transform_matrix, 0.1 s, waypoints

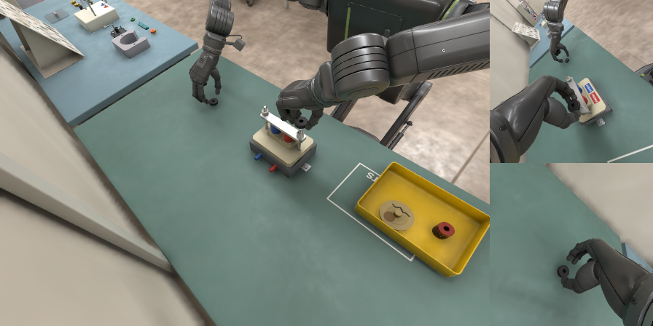R 471 -317 40, 0 0 -100, 100 0 0, 37, tips 15 21 125, 24 73 125, 7 72 125, -10 40 66, -22 39 59. L 470 56 169, -1 1 -100, 3 100 1, 22, tips 16 -28 124, 24 -65 125, 6 -65 125, -10 -43 56, -22 -41 51. Base. Camera 795 287 606, -31 -47 -83, -71 69 -13
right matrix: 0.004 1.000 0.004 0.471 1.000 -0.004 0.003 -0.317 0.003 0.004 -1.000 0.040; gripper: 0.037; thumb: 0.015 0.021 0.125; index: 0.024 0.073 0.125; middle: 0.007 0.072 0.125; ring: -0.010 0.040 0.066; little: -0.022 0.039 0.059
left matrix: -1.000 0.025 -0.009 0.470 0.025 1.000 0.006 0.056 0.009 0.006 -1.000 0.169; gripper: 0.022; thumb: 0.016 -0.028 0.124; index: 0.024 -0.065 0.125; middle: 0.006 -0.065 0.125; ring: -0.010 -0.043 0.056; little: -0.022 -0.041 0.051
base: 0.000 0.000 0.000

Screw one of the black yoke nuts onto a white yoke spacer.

right matrix: 0.009 1.000 -0.003 0.472 1.000 -0.009 0.003 -0.316 0.003 -0.003 -1.000 0.039; gripper: 0.036; thumb: 0.015 0.019 0.125; little: -0.021 0.040 0.059
left matrix: -0.998 -0.064 0.001 0.471 -0.064 0.998 -0.001 0.054 -0.001 -0.001 -1.000 0.166; gripper: 0.008; thumb: 0.018 -0.048 0.118; index: 0.023 -0.055 0.122; middle: 0.006 -0.057 0.121; ring: -0.011 -0.042 0.056; little: -0.022 -0.042 0.051
base: -0.001 0.000 0.000
